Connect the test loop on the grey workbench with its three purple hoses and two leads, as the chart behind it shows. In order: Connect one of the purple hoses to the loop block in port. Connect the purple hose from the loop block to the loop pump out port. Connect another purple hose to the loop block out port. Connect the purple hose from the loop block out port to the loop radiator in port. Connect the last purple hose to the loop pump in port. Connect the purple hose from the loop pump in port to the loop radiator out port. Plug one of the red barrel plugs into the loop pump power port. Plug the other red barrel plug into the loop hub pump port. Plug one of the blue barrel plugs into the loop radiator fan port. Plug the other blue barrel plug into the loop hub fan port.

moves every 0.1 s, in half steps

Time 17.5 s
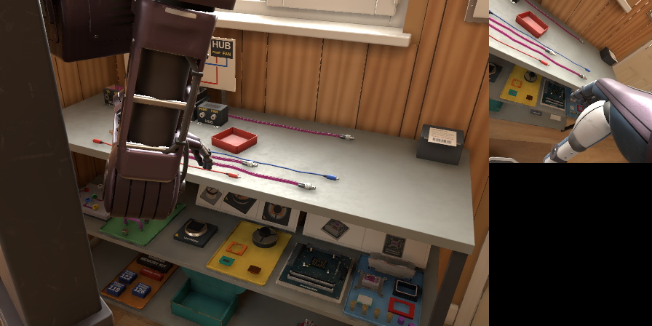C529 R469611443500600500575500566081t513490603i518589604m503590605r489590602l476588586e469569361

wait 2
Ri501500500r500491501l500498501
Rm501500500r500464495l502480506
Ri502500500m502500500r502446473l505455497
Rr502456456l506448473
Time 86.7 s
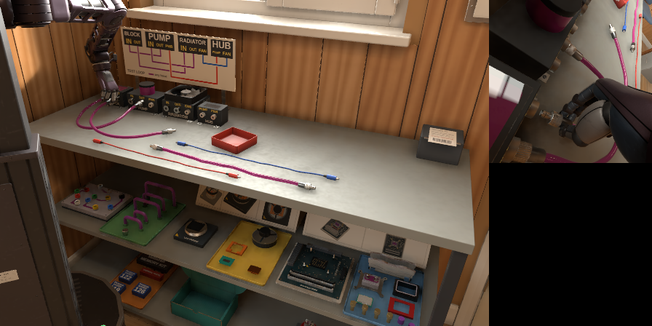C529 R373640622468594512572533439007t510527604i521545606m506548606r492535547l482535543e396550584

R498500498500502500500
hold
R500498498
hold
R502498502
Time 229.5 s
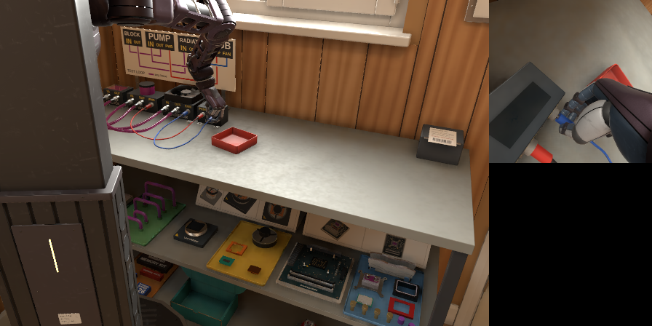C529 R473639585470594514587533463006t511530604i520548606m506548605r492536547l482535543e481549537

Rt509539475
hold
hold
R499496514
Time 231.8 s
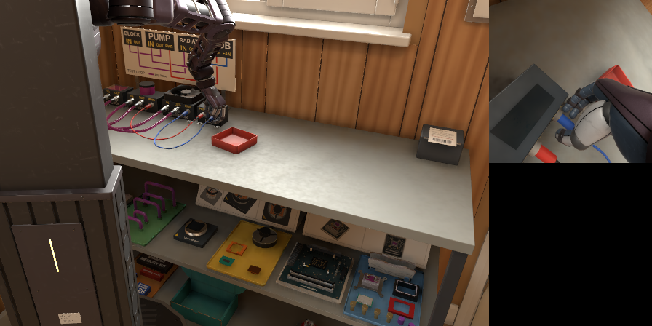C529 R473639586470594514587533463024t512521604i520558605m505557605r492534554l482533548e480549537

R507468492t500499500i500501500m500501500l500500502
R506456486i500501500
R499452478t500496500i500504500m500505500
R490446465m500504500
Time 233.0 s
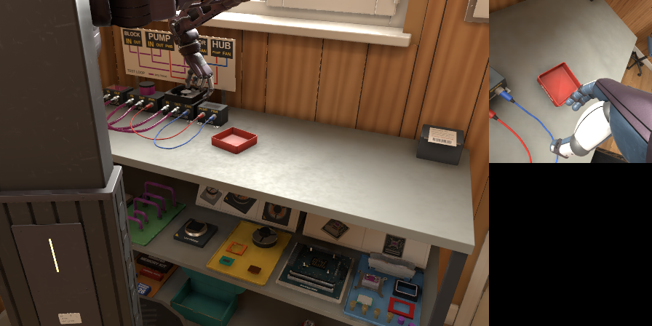C529 R464605560470594515587533463056t512505604i520573605m505573605r492534555l482533550e499522524

R484466470e504472491
R491484484e499484498
hold
hold
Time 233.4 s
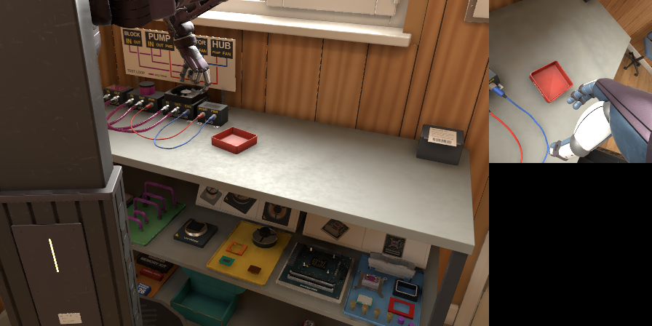C529 R462600556470594514587533463061t512503604i520576605m505576605r492534555l482533550e499518524

hold
hold
hold
hold
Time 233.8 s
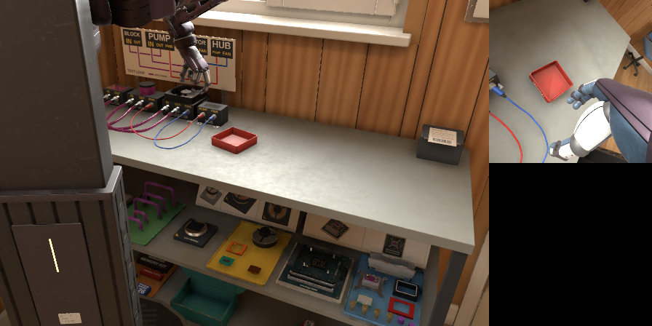C529 R462600556470595514587533463061t512503604i520577605m505576605r492534555l482533550e499518524

hold
hold
hold
hold
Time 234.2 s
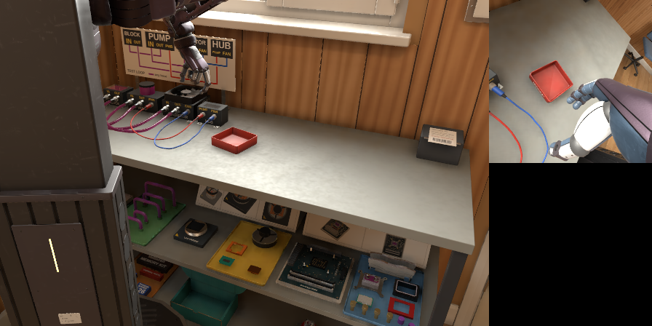C529 R462600556470595514587533463061t512503604i520577605m505576605r492534555l482533550e499518524

done
